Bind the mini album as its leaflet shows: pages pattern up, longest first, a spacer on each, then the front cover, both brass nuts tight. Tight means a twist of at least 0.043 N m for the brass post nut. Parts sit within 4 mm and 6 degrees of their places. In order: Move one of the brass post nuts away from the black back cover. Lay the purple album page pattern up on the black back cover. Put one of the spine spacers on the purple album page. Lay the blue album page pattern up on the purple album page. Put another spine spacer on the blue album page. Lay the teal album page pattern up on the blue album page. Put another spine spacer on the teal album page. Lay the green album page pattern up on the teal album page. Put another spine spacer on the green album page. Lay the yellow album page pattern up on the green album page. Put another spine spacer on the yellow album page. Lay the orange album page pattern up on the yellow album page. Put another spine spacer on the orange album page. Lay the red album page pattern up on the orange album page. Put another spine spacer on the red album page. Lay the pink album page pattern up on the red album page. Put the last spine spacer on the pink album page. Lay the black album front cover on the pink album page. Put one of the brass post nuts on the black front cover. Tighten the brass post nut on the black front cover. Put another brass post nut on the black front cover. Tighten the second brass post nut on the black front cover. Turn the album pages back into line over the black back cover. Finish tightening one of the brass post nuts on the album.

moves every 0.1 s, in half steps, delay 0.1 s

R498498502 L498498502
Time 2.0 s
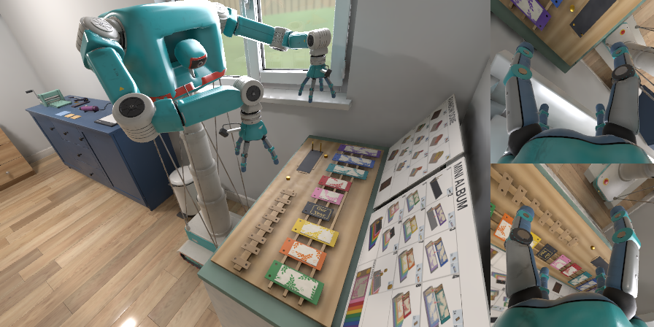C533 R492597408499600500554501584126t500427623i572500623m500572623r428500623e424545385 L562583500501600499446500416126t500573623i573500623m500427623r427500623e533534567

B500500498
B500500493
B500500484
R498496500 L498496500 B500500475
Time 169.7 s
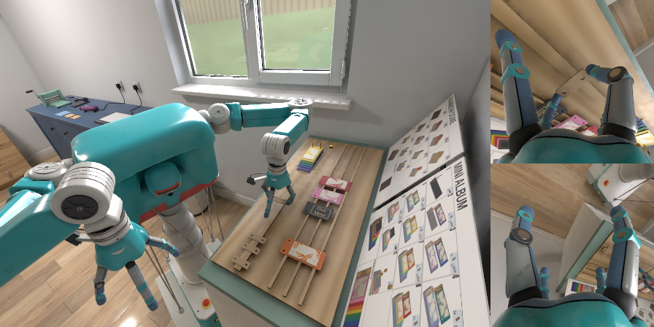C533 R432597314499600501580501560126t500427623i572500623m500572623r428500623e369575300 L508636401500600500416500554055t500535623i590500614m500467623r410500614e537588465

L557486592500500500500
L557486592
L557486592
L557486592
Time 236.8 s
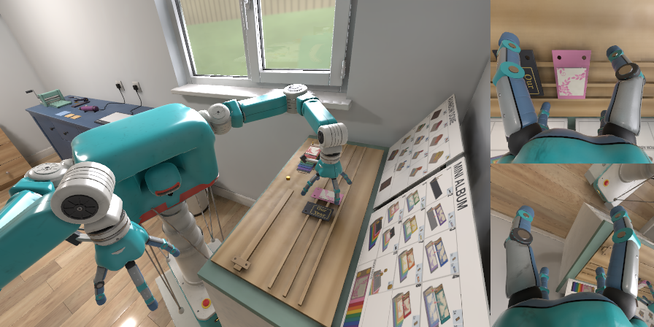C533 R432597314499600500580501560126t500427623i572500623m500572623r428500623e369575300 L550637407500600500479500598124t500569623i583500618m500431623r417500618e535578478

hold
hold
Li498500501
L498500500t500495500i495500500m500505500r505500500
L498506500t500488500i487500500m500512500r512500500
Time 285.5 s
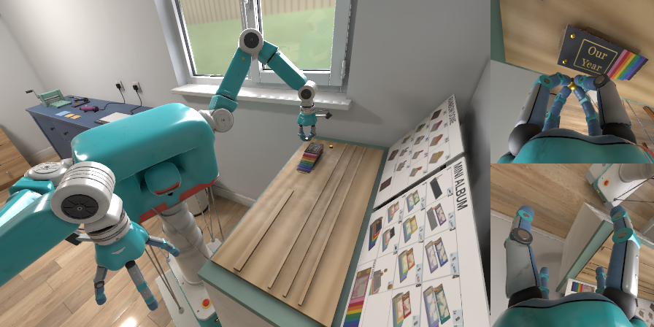C533 R432597314499600500580501560126t500427623i572500623m500572623r428500623e369575300 L549628485500600500556500417010t500513622i512500622m500489622r488500622e496528502

hold
hold
hold
hold
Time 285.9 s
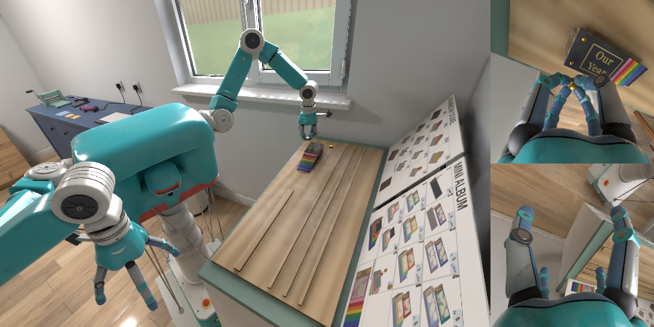C533 R432597314499600500580501560126t500427623i572500623m500572623r428500623e369575300 L550628486500600500562500421010t500513622i512500622m500489622r488500622e497528502

hold
L500498502
hold
Li482501489r518501489
Li482501489r518501489
L500498500i482501489r518501489
L508498499i482501489r518501489
L516500500498500500500i482501489r518501489
L524504500i482501489r518501489
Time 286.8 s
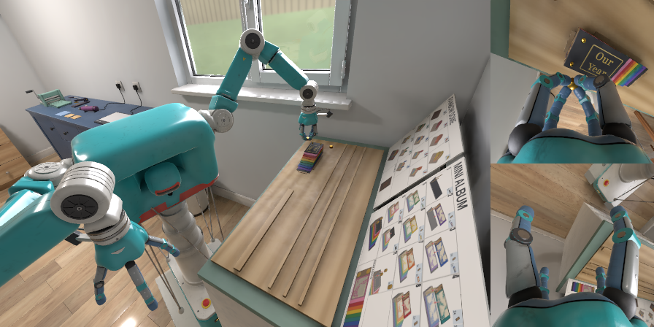C533 R432597314499600500580501560126t500427623i572500623m500572623r428500623e369575300 L551628486500600500561500421010t500513622i512500622m500489622r488500622e497528502

L528506500i482502489r518502489
L520508501500502498500i482502489r518502489
L508508501i482502489r518502489
L502506500i482502489r518502489
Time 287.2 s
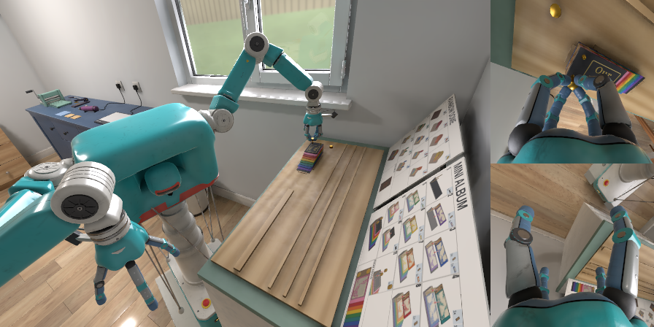C533 R432597314499600500580501560126t500427623i572500623m500572623r428500623e369575300 L556630486500600500561500421010t500513622i512500622m500489622r488500622e501532502

L500504500500502500500i482502489r518502489
L500504500500514500500i482502489r518502489
L498504500500530500500i482502489r518502489
L498504502500550500500i482502489r518502489
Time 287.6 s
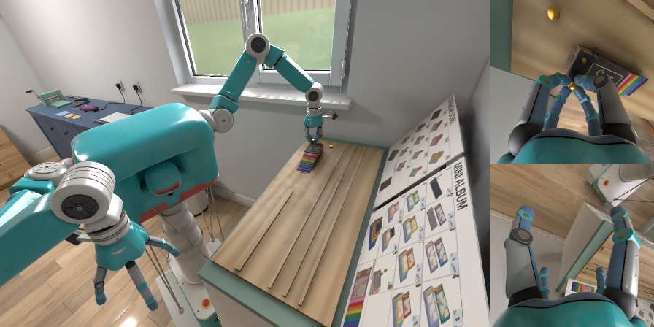C533 R432597314499600500580501560126t500427623i572500623m500572623r428500623e369575300 L557631486500600500557500418010t500513622i512500622m500489622r488500622e502533503

L500504502500566500500t500487493i482502489r518502489
L500500502500588502500i482502489r518502489
L498500502500606502500i482502489r518502489
L498500502500614502500i482502489r518502489
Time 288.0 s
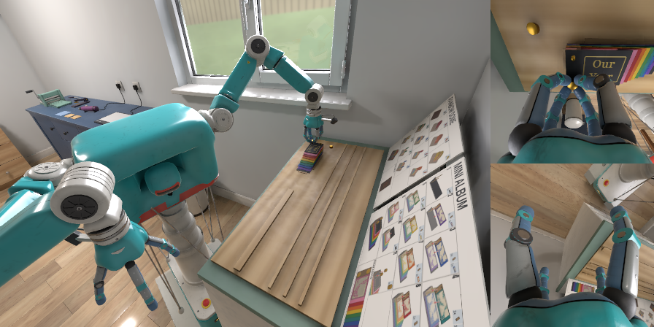C533 R432597314499600500580501560126t500427623i572500623m500572623r428500623e369575300 L556632486500600500512500401010t500513622i512500622m500489622r488500622e502535506

L498500502500618502500i482502490r518502490
L498500500500618502500t500488493i482502490m500517490r518502490
L498500500500616500500i482502490r518502490
L498500502500616502500i482502489r517502490
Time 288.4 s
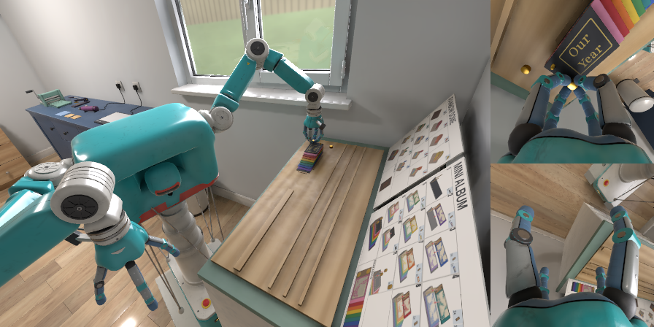C533 R432597314499600500580501560126t500427623i572500623m500572623r428500623e369575300 L557632486500600500433499426010t500513622i512500622m500489622r488500622e501538510

L498500502500618502500i482502490r517502490
L498500502500616502500i483502490r517502490
L498500502500618502500t500489494i483502490r517502490
L500500502500616502500i483502490r517502490
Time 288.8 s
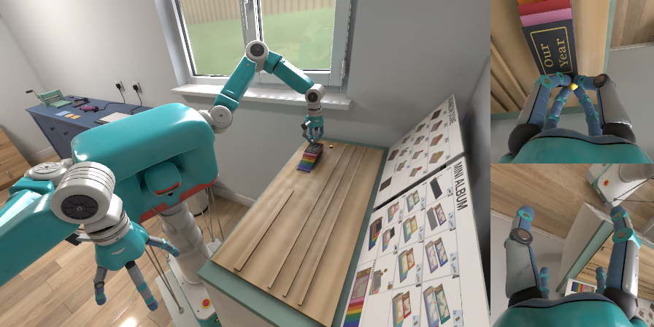C533 R432597314499600500580501560126t500427623i572500623m500572623r428500623e369575300 L556632486499600500400499503010t500513622i512500622m500489622r488500622e501541512

L500500502500618500500i483502490r517502490
L498500502500616500500i483502490r516502491
L497500504500616502500i483502490m500517490r516502491
L500500502500616502500i483502490r516502490
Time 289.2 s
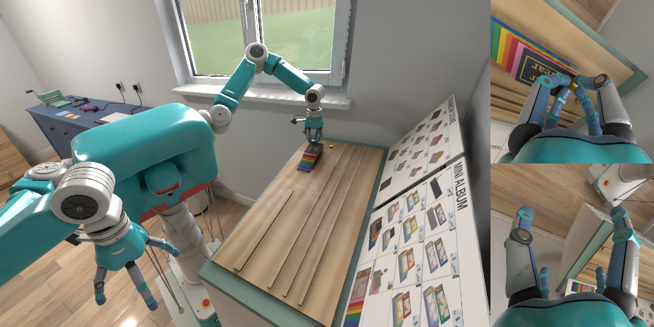C533 R432597314499600500580501560126t500427623i572500623m500572623r428500623e369575300 L556632486500600501438499579010t500513622i512500622m500489622r488500622e501543514

L500500502500616500500i483502490r516502490
L497500504500618500500i483502490r516502491
L497500504500616502500i482502490r516502491
L499500504500616502500i482502490r516502491
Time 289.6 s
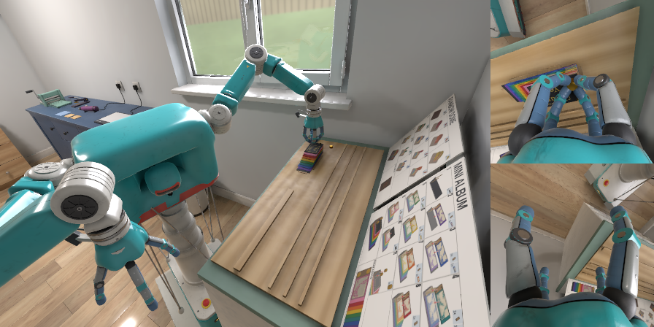C533 R432597314499600500580501560126t500427623i572500623m500572623r428500623e369575300 L556633486500600501520499598010t500513622i512500622m500489622r488500622e500545516

L499500504500616500500i482502490r517502491
L499498504500616500500i483502490r517502491
L499500504500616500500i483502490r516502491e498514510
L500500502500616502500i483502490r516502490
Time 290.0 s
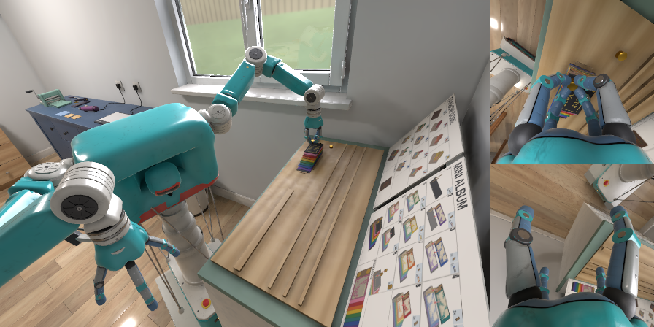C533 R432597314499600500580501560126t500427623i572500623m500572623r428500623e369575300 L556633486501600500587499549010t500513622i512500622m500489622r488500622e500546517

L500500502500608502500i483502490r516502490
L500500502500570500500i483502490m500516490r516502491
Li483502490r516502491
L500498502500504500500i483502489r516502491
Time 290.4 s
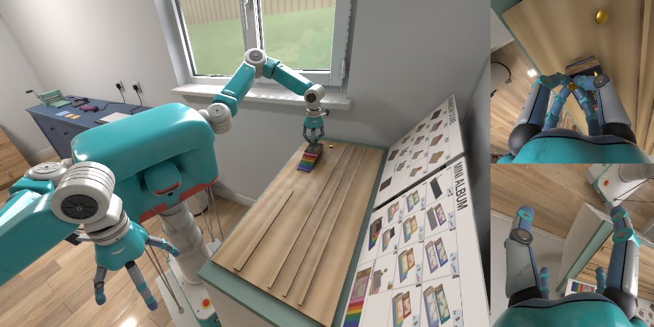C533 R432597314499600500580501560126t500427623i572500623m500572623r428500623e369575300 L556633486500600500598500479010t500512622i512500622m500489622r488500621e499548519

Li483502489m500517490r516502491
Li482502489r516502491
Lt500491495i486502492m500513493r513502493
Lt500497499i495501498m500505498r505501498
Lt500501500i501500500m500499500r499500500
Lt500502500i502500500m500498500r498500500
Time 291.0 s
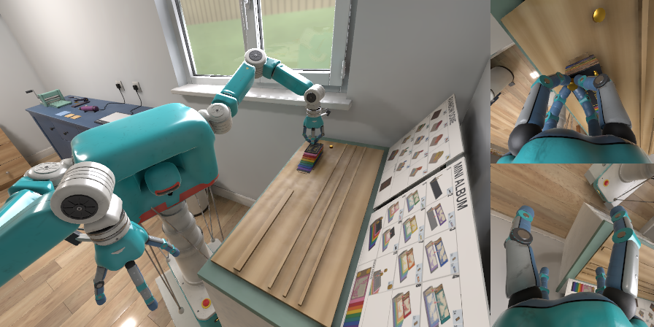C533 R432597314499600500580501560126t500427623i572500623m500572623r428500623e369575300 L556632486500600500597500477012t500513622i513500622m500488623r487500622e499548519

Lt500502500i502500500m500498500r498500500
hold
Li501500500
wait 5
L500496502500492500500
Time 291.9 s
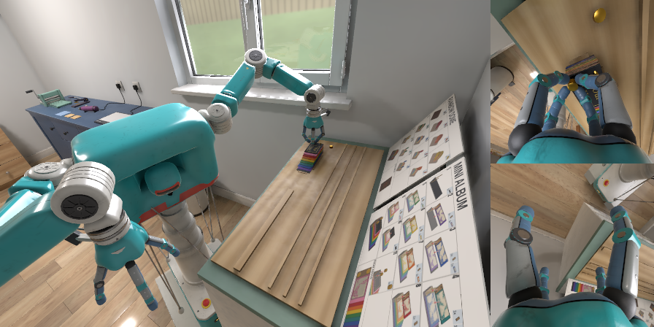C533 R432597314499600500580501560126t500427623i572500623m500572623r428500623e369574300 L556633486500600500597500477016t500515622i515500622m500486623r485500622e499548519

L500494502500452500500
L500494502500410498500
L498492500500388498500
L498492500500382498500
